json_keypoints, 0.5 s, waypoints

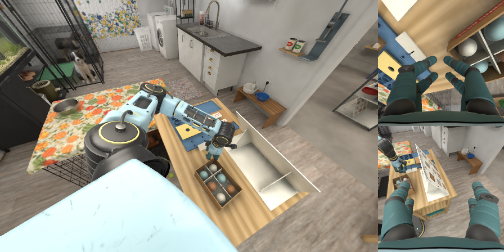R 477 -286 391, 47 73 -49, 84 -55 -2, 112, tips 19 -66 131, 19 66 131, -19 66 131, -19 -66 131. L 401 251 109, 4 20 -98, -70 -69 -16, 11, tips 18 12 132, 19 -15 131, -19 -13 131, -19 17 131. Base. Head 52 49. Camera 102 61 706, 41 52 -75, 78 -62 0
{"right": {"points": [420.3, -374.6, 450.4, 421.4, -250.6, 392.5, 531.7, -322.4, 390.4], "thumb": [18.6, -65.9, 131.2], "index": [18.6, 65.7, 131.2], "middle": [-18.6, 65.7, 131.2], "ring": [-18.6, -65.7, 131.2]}, "left": {"points": [396.2, 227.8, 226.6, 389.5, 240.4, 106.4, 411.5, 262.0, 111.5], "thumb": [18.5, 12.1, 131.5], "index": [18.6, -15.3, 131.5], "middle": [-18.6, -13.4, 131.3], "ring": [-18.6, 17.0, 131.3]}, "base": [0.0, 0.0, 0.000], "head": [0.899, 0.852]}

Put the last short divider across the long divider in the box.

{"right": {"points": [420.2, -374.8, 450.4, 421.2, -250.8, 392.5, 531.6, -322.5, 390.4]}, "left": {"points": [438.6, 274.7, 203.0, 431.9, 312.6, 88.3, 462.2, 317.7, 92.4], "thumb": [18.4, 12.1, 131.5], "index": [18.6, -14.7, 131.5], "middle": [-18.6, -13.5, 131.3], "ring": [-18.6, 17.7, 131.0]}}
